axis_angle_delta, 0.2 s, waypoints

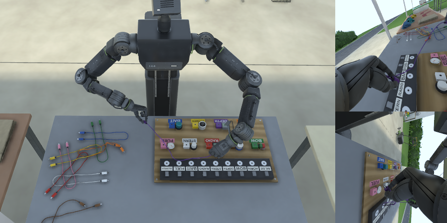R 354 -111 162, 55 31 -78, -54 84 -4, 1, tips 13 31 104, 13 50 106, 6 37 53, -8 36 48, -18 35 43. L 559 227 174, -18 -26 -95, -60 79 -10, 3, tips 12 -27 104, 13 -48 105, 6 -38 53, -9 -36 47, -18 -35 43. Base. Camera 1263 -52 1436, -61 4 -79, 4 100 3

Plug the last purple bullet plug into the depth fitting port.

right position: 4.3 7.8 2.8; rotation: 0.00 -0.81 0.58 18.1; gripper: 0.0; thumb: 0.2 1.2 -0.4; index: 0.2 -1.1 -0.4; middle: 0.0 0.0 0.0; ring: 0.0 0.0 0.0; little: 0.0 -0.1 0.1
left position: 0.1 7.8 -3.2; rotation: 0.70 -0.43 -0.57 15.4; gripper: 0.0; thumb: 0.1 -1.3 -0.4; index: 0.2 1.2 -0.5; middle: 0.0 0.0 0.0; ring: 0.0 0.0 0.0; little: 0.1 0.1 0.1
base: 0.0 0.0 0.0
